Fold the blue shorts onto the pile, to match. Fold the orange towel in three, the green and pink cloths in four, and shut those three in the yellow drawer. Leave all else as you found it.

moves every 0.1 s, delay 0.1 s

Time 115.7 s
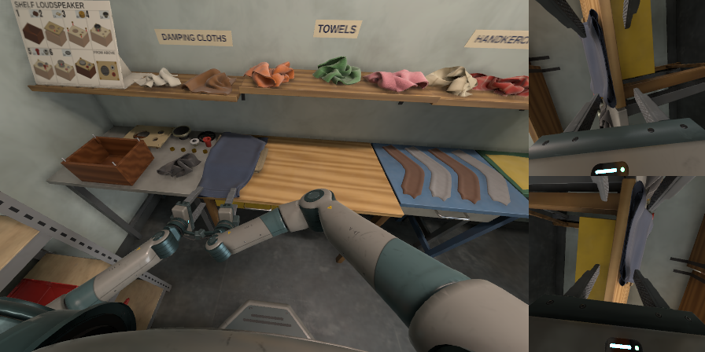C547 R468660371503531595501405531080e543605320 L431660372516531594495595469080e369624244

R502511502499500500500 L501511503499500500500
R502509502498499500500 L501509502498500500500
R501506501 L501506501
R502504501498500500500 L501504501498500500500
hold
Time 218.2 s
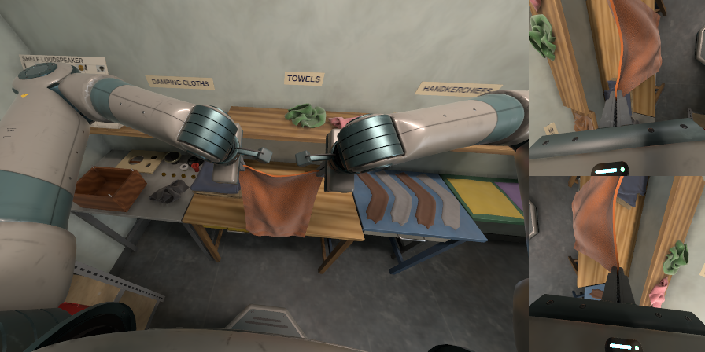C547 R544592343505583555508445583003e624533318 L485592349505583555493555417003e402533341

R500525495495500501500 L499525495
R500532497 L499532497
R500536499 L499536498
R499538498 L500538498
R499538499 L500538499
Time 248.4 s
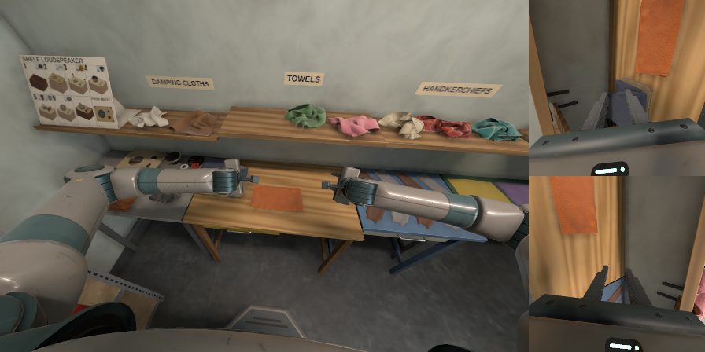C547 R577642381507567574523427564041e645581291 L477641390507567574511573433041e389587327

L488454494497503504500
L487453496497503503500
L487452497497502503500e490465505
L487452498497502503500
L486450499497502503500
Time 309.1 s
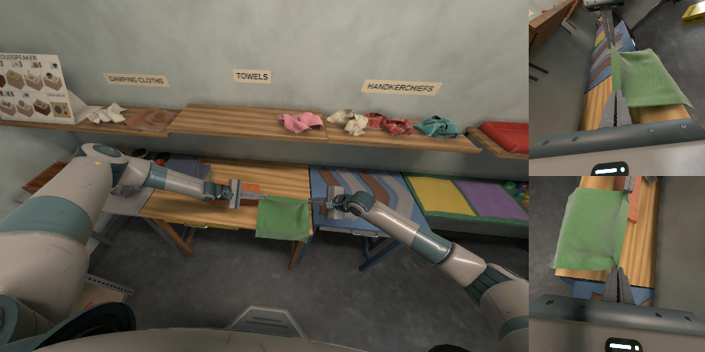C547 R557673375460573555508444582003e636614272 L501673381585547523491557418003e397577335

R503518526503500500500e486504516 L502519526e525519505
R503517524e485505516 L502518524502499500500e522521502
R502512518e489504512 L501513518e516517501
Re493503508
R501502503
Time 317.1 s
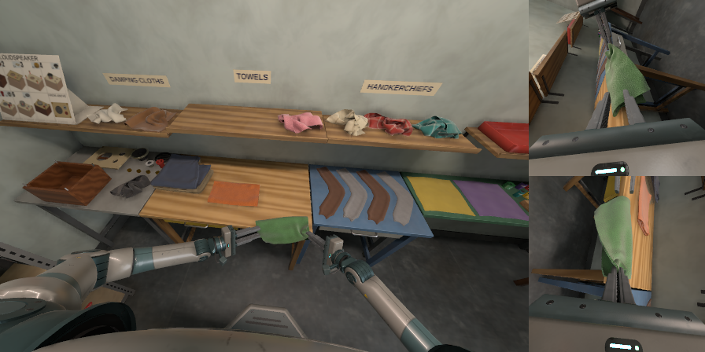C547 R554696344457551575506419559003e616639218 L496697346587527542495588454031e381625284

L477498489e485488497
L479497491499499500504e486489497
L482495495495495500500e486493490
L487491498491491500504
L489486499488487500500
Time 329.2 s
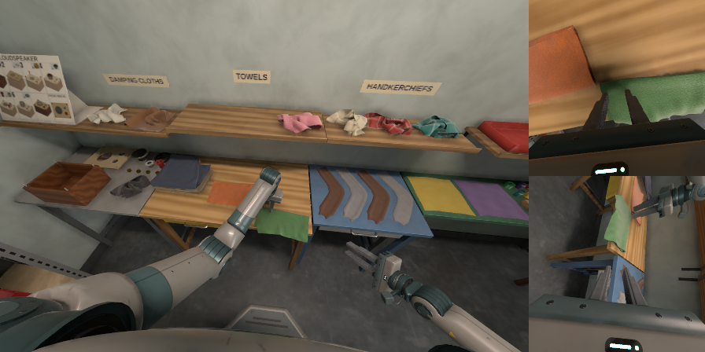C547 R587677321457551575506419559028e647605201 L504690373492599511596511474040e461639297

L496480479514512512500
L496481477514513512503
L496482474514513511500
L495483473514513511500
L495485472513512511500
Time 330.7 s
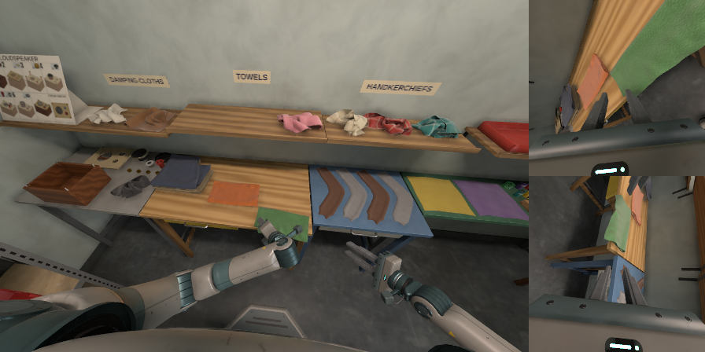C547 R587677321457551575506419559028e647605201 L500681347473563573555572458044e437649277

L497508480514513512500
L497509481515513512500
L497510482515514511500
L497511484515514511500
L497512487514514512500
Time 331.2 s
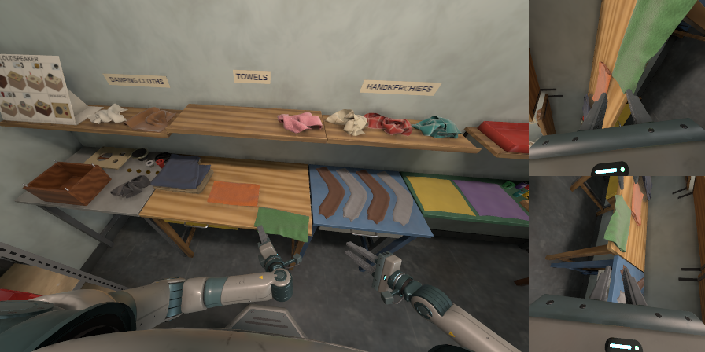C547 R587677321457551575506419559028e647605201 L500684340478545587536586465046e431650273

L498513490514513512500
L498513493514513512500
L499514497514512511500
L499515500513512510500e495498506
L499518503512511509500e498498508
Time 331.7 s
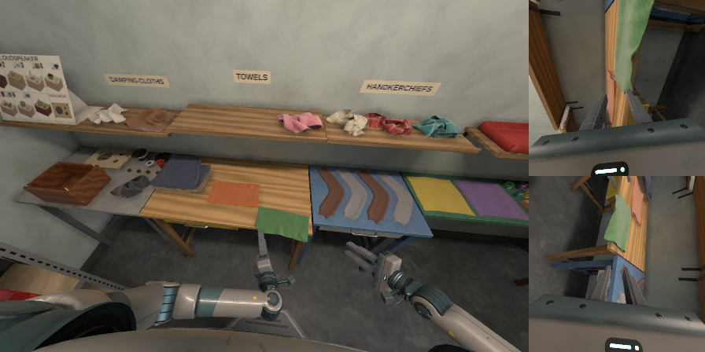C546 R587677321457551575506419559028e647605201 L499690337489524596516596478046e425649272

L499521506511511509500
L499523509511510509500
L500523511511510509500
L500517508
hold
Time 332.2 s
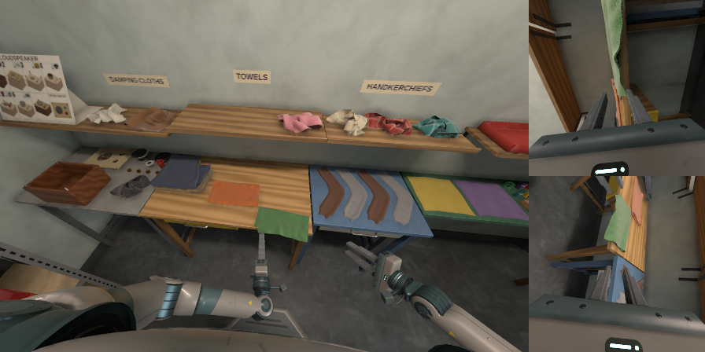C547 R587677321457551575506419559028e647605201 L499699341502506600501600494046e427649275

L500503500501502501500
hold
hold
hold
L499499509
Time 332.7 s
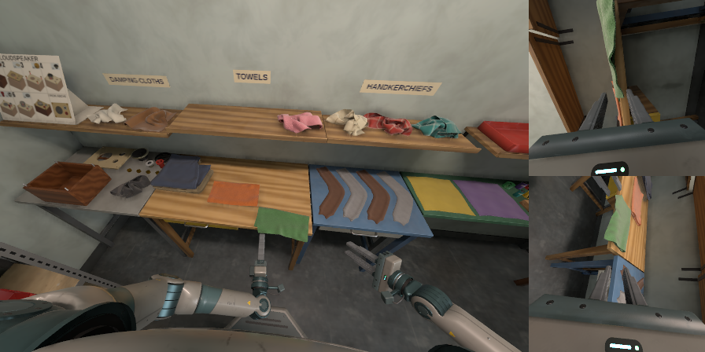C547 R587677321457551575506419559028e647605201 L499700341503505600500600495046e427649275

L500499518
L500499525
L501499524
L500500519
L500499513
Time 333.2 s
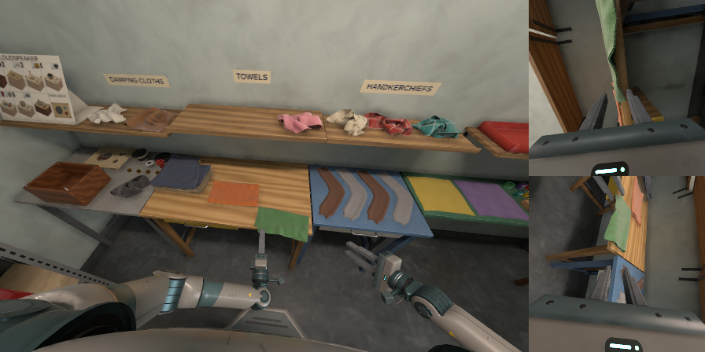C547 R587677321457551575506419559028e647605201 L500700348503505600500600495046e428648278

L499496507
L499493503
L499490500
L499489498500500500493e495497505
L499490498
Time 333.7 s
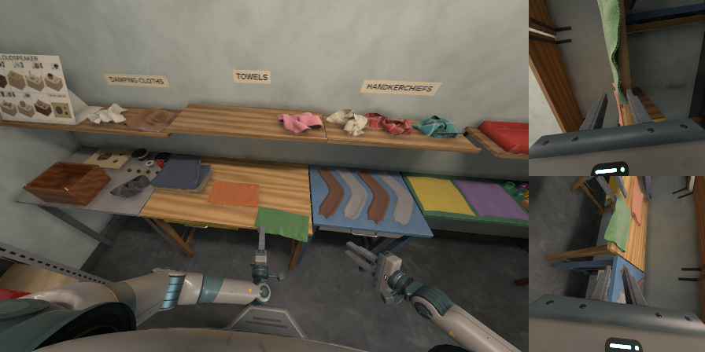C547 R587677321457551575506419559028e647605201 L500698351503505600500600495046e427647280

L499492498500500500485
L499494498
L499496498
hold
hold
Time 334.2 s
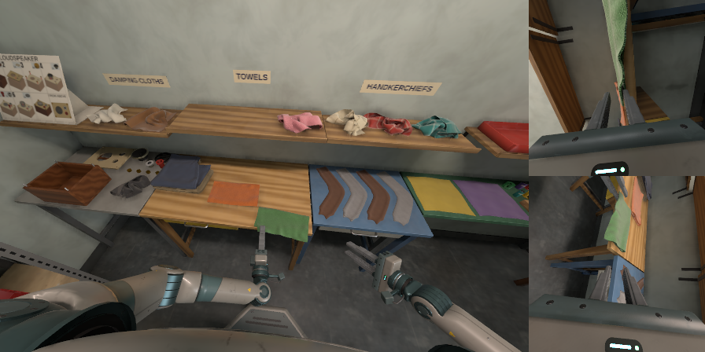C547 R587677321457551575506419559028e647605201 L500695350503506600500600494031e426647281

L499499499500500500493
hold
L499499500500500500493
L499500500
L499501501501500500484
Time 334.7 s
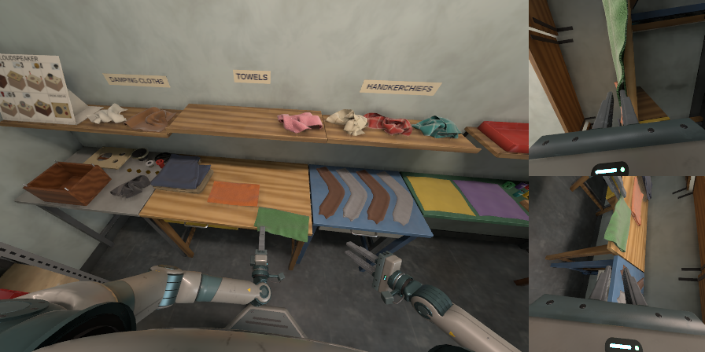C547 R587677321457551575506419559028e647605201 L500695350503506600499600494017e426647281

L499503500
L499504500
L500504499
hold
hold
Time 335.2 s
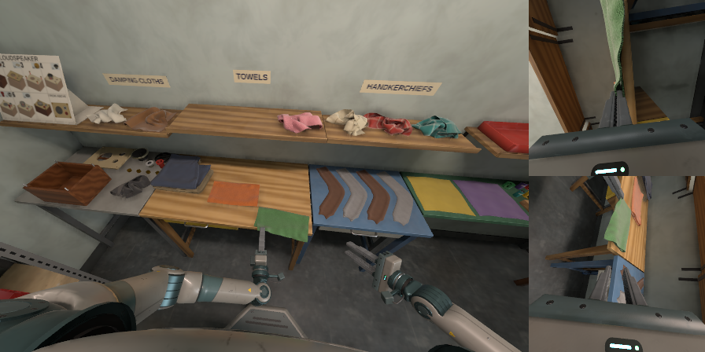C547 R587677321457551575506419559028e647605201 L500697351503505600499600495003e427647281

L499499499
hold
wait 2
L498492502498502500500
L498484504495504500500
L497477508494506500500
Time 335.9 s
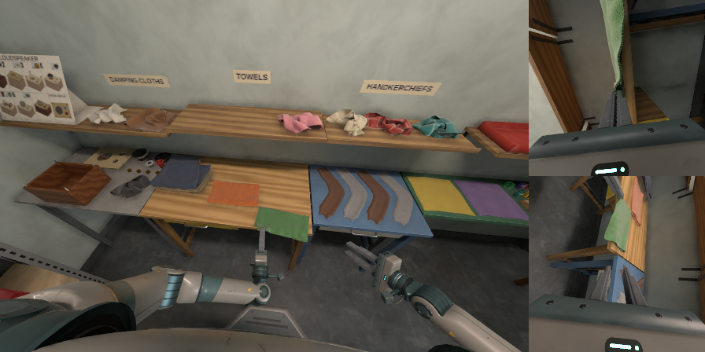C547 R587677321457551575506419559028e647605201 L500696351504506600499600494003e426647281

L496475512493507501500
L495473518494507501500
L496473524494507501500e470479527
L497475529493507501500
L497479533493507501500
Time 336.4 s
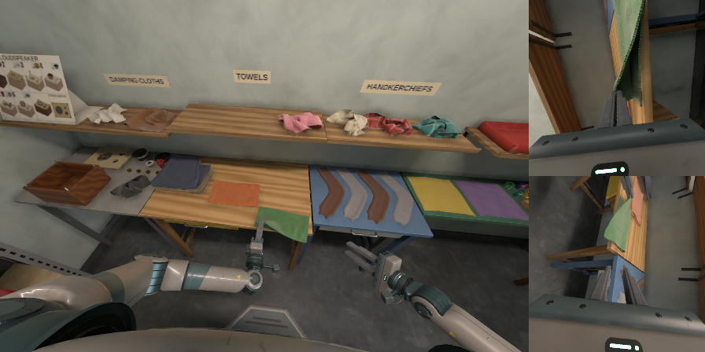C547 R587677321457551575506419559028e647605201 L499686357513515598497599485003e414641288

L498486536494506500500
L499492537495505500500
L501497533496505500500e495484522
L500499527496504500500
L498503512
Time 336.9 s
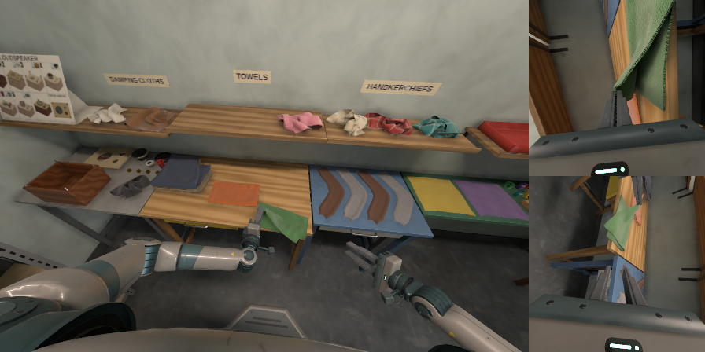C547 R587677321457551575506419559028e647605201 L499682371520522595495597478003e408634297

L496508497
L494513484
L494516477
L495517475
L496516476
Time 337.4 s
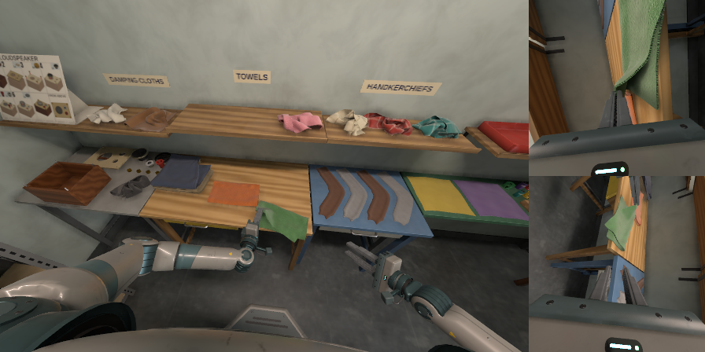C547 R587677321457551575506419559028e647605201 L497686369522524595495597476003e407633297

L497515478e502507490
L497514479
L497513481
L497512482
L497512482
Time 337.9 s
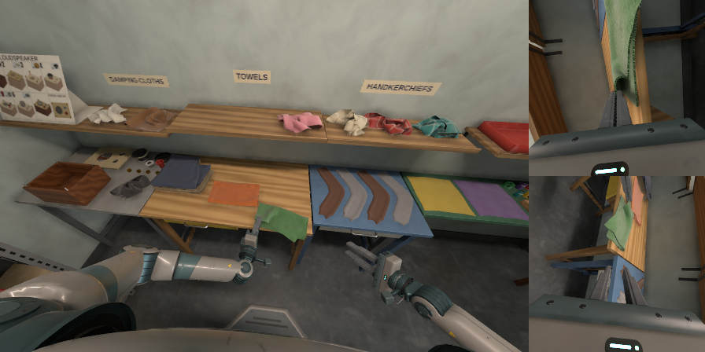C547 R587677321457551575506419559028e647605201 L496692361522524595495597476003e407636293

L497510484
L498507488
hold
hold
hold
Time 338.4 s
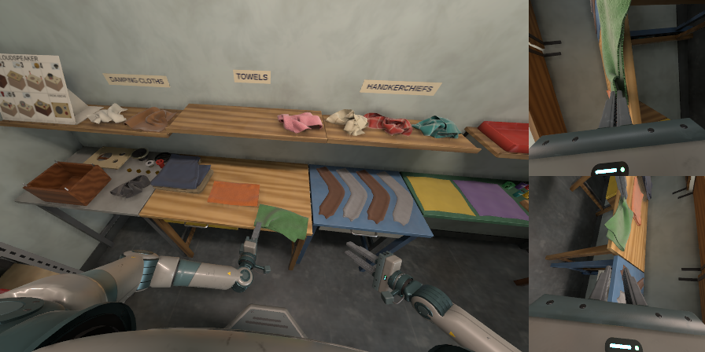C547 R587677321457551575506419559028e647605201 L496696356522524595495597476003e407638289

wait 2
R488506500505504498503
R478514501509508496506e441552465
R468520502513511495500e412570455
R464521503515512494503e397569457
R461522503515513493500
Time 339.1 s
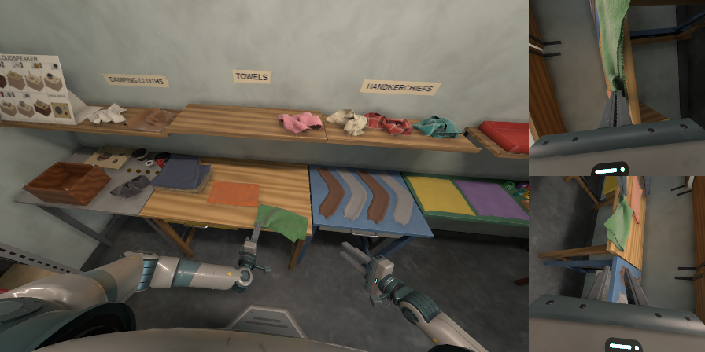C547 R582680321463546581507415552034e634617193 L496696356522524595495597476003e407638289

R460523503515513493500
R458523504515513494500
R457523504515513494506
R454523505514512494500e415526501
R452523506514512494503e428522510
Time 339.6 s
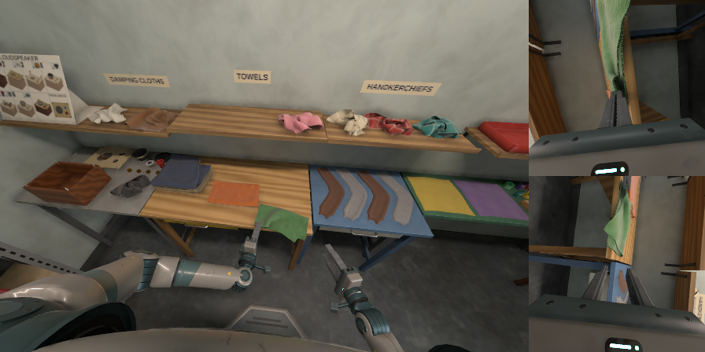C547 R567689323481530593507406532043e593637183 L496696356522524595495597476003e408638289

R451523508513511494500e444520520
R451523510513512495503e454520530
R449523512512511495500e460520539
R450522512512511495500e463519544
R463515509
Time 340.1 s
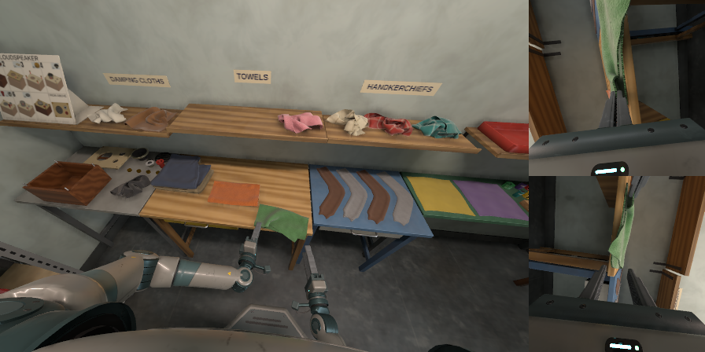C547 R547699327498513599503401513049e570646191 L496696356522524595495597476003e408638289

R479508505505504498500
hold
hold
R500500499500500500500 L501499499500500501500
hold
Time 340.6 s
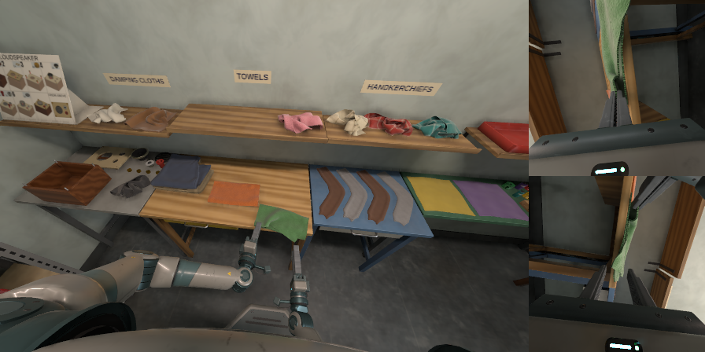C547 R538703329505505600501400505049e563650199 L496696356522524595495597476003e408638289

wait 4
R501499498
hold
hold
hold
R502499512
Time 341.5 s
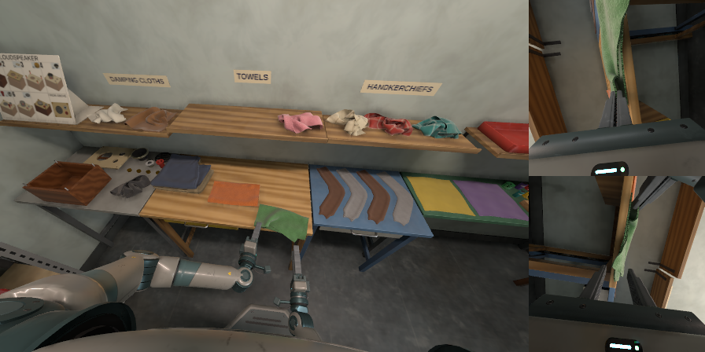C547 R538703329505505600501400505049e563649199 L496696356521524595494597476003e408638289

R503499524
R504499533
R503499532
R502500525
R502499517
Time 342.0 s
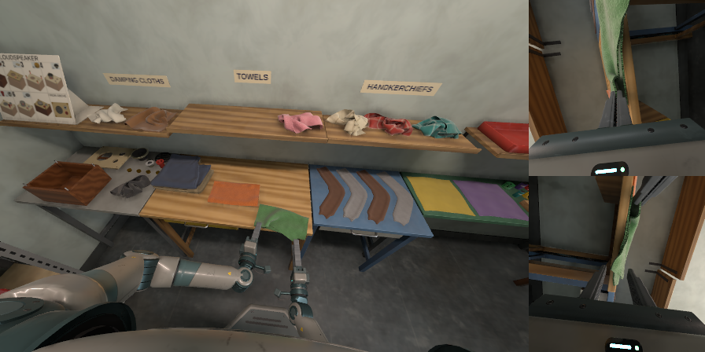C547 R539703337505505600500400505049e563651206 L496696356521524595494597476003e408638289

R501496508
R501492503
R500489499e494498492
R500488497500500500492
R500488496
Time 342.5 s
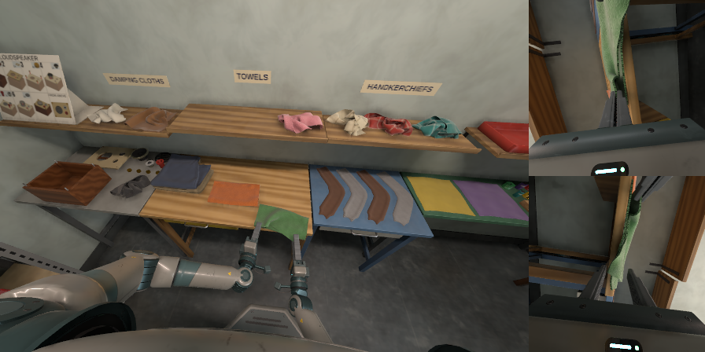C547 R539701341505505600501400505049e562652207 L496696356521524595494597477003e408638289

R500490496500500500492
R500493496
R500494497500500500491
R500495498
R500495499500500500491
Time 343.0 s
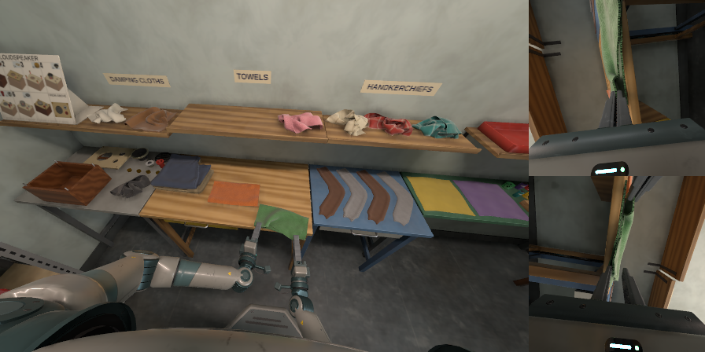C547 R539698340505505600500400505025e561651205 L496696356521524595494597476003e408638289

hold
R501498499500500500484
R501500500
R501502500
R500503500
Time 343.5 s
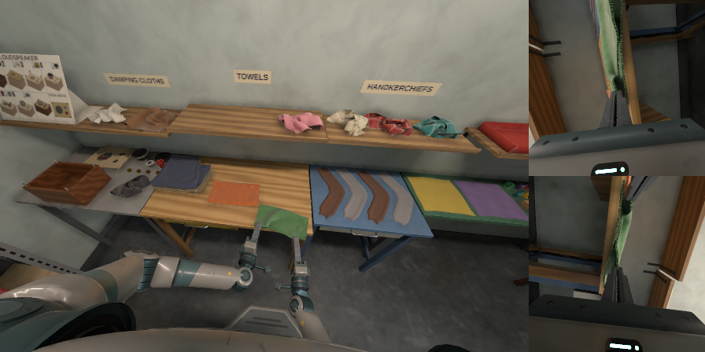C547 R539697341505505600500400505002e561651204 L496696356521524595494597476003e408638289

hold
hold
hold
hold
R507490503499497500500 L500493501
R513481507497493500500 L501486504
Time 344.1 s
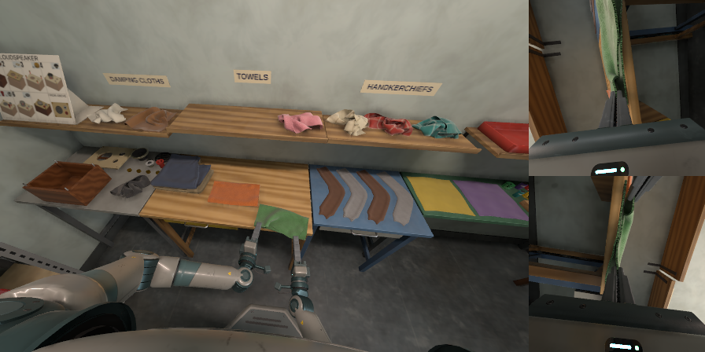C547 R539698341505505600500400505002e561651205 L496696356521524595494597476003e408638289

R519475511496490500500 L501481507
R519475513496489499500 L502481509
R519479516496489499500 L503483512e498493512
R519482520496490499500 L504484516
R519485524496490500500 L505485520
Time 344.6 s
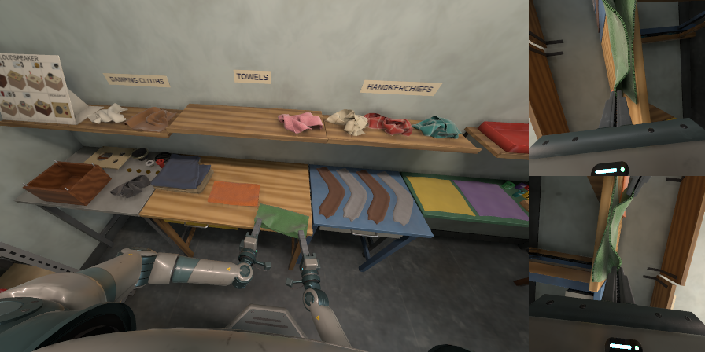C547 R546690346492511599499401511002e573650204 L497690360521524595494597476003e406635293

R519487525496490500500 L505487521
R516490523496490500500 L505490519
R512493517496491499500 L504493515
R507499506497494499500 L501499505
R502505495 L499505495
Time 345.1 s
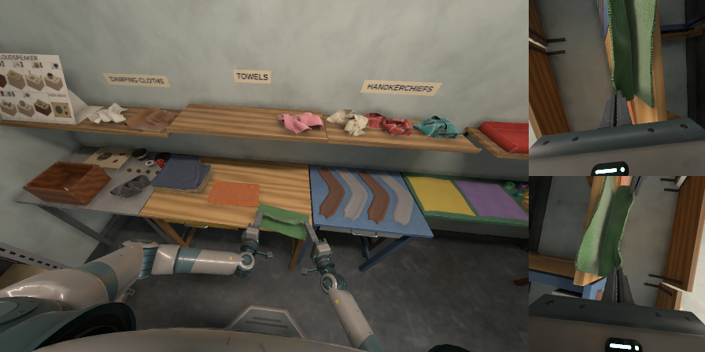C547 R552686355479516597496401516002e585650210 L498686367521524595494597476003e407634296

R498511485499499500500 L496511486
R496515480 L495515481
R496515480 L496516481e501505491
R496515481 L497514483
R498514484 L497513485
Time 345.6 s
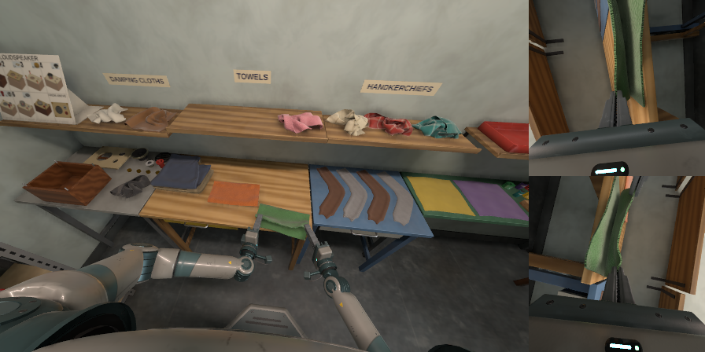C547 R552690350478517596496401516002e590648209 L497690362522524595494597477003e408636293

R498513485e506498496 L497512486
R498512486e505498496 L497512487
R498511487e503499497 L497510488
R498507491e503499498 L498507491
Re501500500
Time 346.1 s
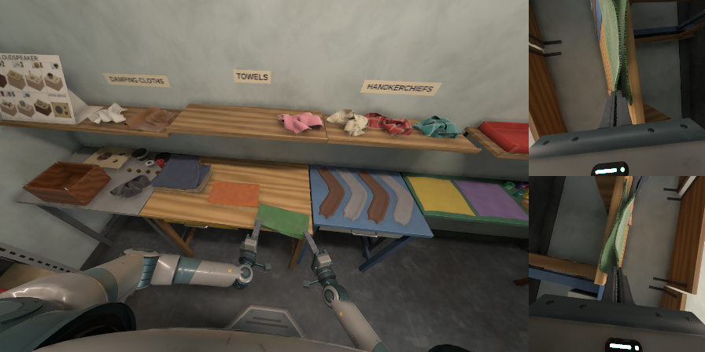C547 R551695344478517596496401517002e592647207 L496695358521524595494597477003e408637290

hold
hold
hold
R500497500500500500513 L500497500500500500513
R500494500500500500523 L500494501500500500523
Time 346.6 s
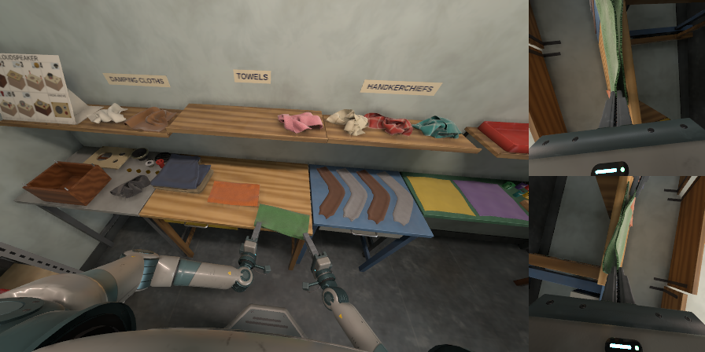C547 R550696343478517596496401517006e593647207 L496696356521524595494597476016e408638289

R500492500 L500491501
R500492500 L500493501
R501493499 L498494499
R504495496 L497496496
R508498492 L494497491
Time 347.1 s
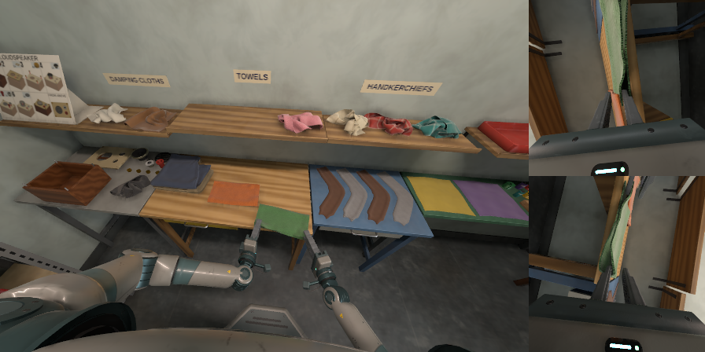C547 R551694344478517596496401517025e592647206 L496693357521524595494597476026e407637290

R511499489 L493498487
R514499487 L492498485
R515499486 L492498485500500499503
R516498486 L492496486497497497500
R516497486e516491491 L493494487493493495504e497500495
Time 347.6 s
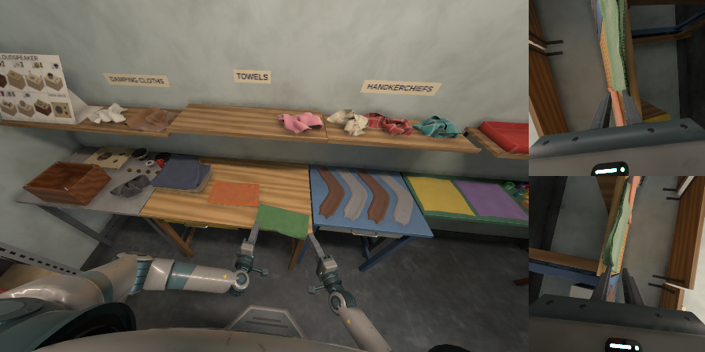C547 R556693339478517596496402517025e597645204 L493693352522524595495597476029e404637287

R517495486e517490490 L495490487490490494500
R518494485e517489489 L496486487488489493500
R519493485e519488489 L497484488488489493500
R520491485500500500503e519487489 L497482489488489493504
R519491485e519487489 L497483491488488492500
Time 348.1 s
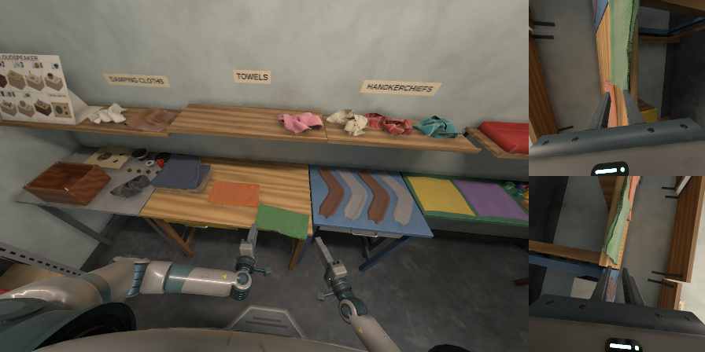C547 R562692334478517596496402517028e603641200 L491689347512536592507593463034e403638285

R519490486e518487489 L498484493488488492500
R518489487e518487490 L499487496487488492500
R518489488e517487491 L500489499487488492503
R518488488e518486491 L500490503487487492500
R519487488e518486491 L501491505486487492500
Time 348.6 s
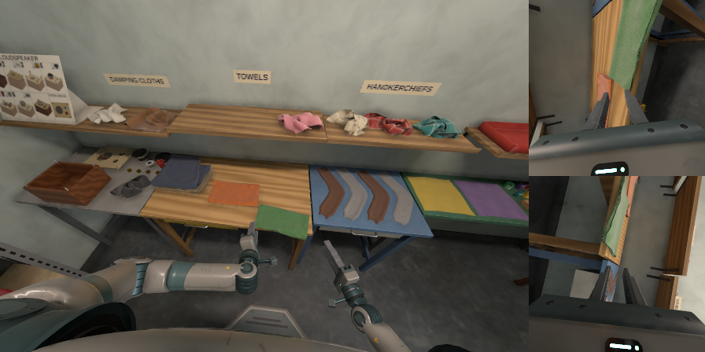C547 R570688329478518596496402517028e611636195 L491683346502551586524583450037e405639285

R519486488e518485490 L501491507486487491500
R519484489e518484490 L502492509486487491500
R518484489e517484490 L502492510486487491500
R518484489e517484491 L502492512486487491503
R517485490e516484492 L502493513486487492500
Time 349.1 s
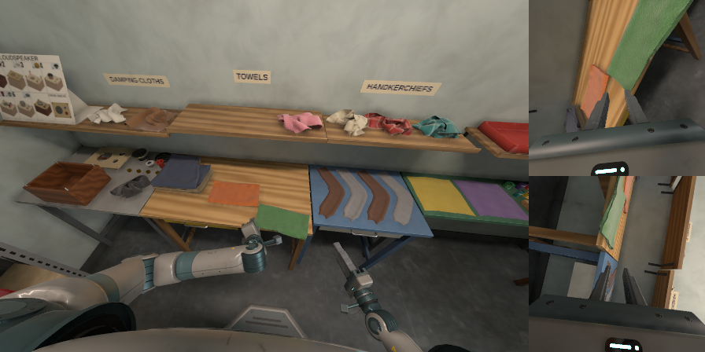C547 R578683325478518596496402517028e618630191 L491680349495567574543568441037e410640288

R515486490e514485493 L502493514486487492500
R513487492e512487494 L502494514486487492500
R511489493e510489495 L502495513486487491500
R508491495e508492497 L502496512486487491500
R505493496e506494498 L502497512487487491503
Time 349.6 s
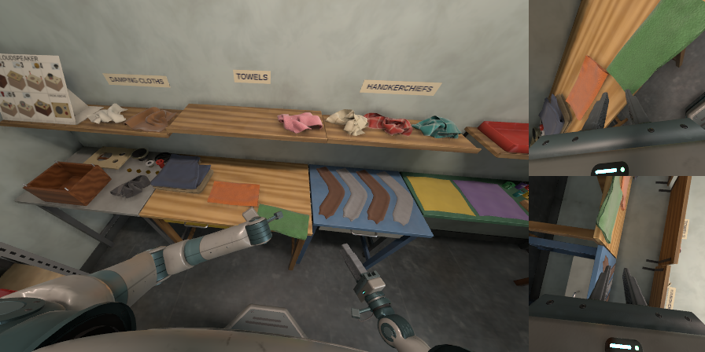C547 R583678321478518596496402517028e623624188 L492678355492581558561550438040e417640292

Re503497499 L502498512487487491500
L502499512486487491500
L502501511486487491500
L502502511486487492500
L502503511486487492500
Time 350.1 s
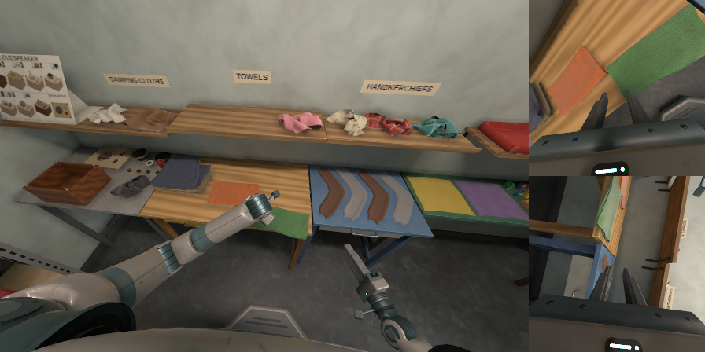C547 R585677321478517596496402517028e625622187 L494678360494592538578529444043e425639296

L502504511486487492500
L502505511486487491500
L503506511487487491503
L502507512487487491500
L503508512486487491500
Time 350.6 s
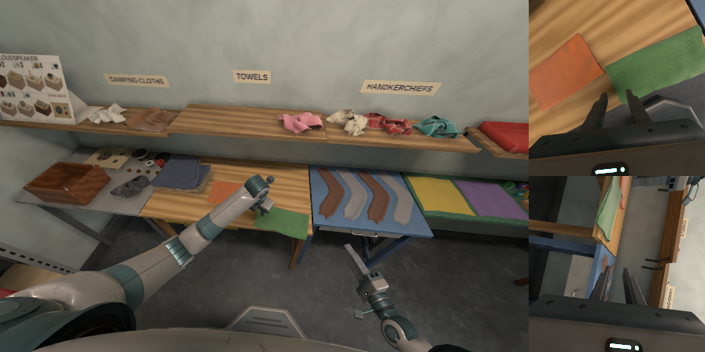C547 R585677321478517596496402517028e624622187 L495681365499598521588511454046e431638299

L502509512486487491500
L503510512486487491500
L502511512487487491500
L502512511487487492500
L502508507491491494500
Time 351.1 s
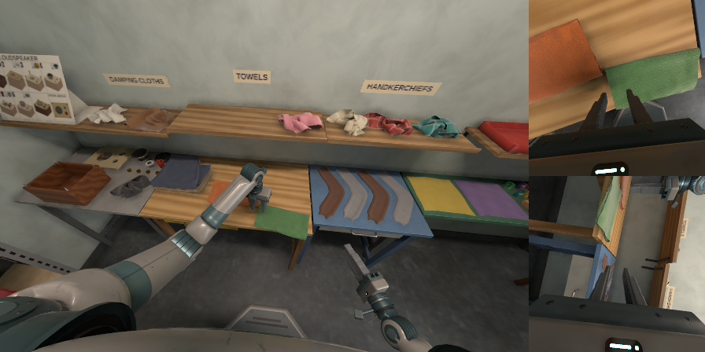C547 R585677321478517596496402517028e624622187 L496685370509600502595492470046e437636303

hold
hold
hold
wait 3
L498500500
L498500501
